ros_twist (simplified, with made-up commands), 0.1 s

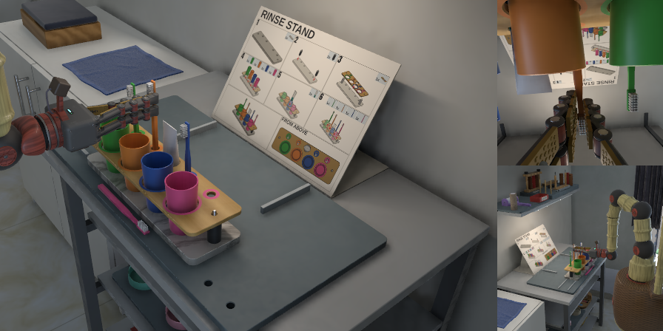R 459 -363 1025, 93 -35 -3, 36 93 4, 9. Base. Camera -259 -968 1519, 73 39 -56, 49 -87 5

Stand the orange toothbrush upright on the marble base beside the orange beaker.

twist: {linear: {x: -0.001, y: 0.001, z: -0.060}, angular: {x: 0.00, y: 0.00, z: 0.00}}
gripper: {position: 0.009}
cmd_vel: {linear: {x: 0.000, y: 0.000}, angular: {z: 0.00}}
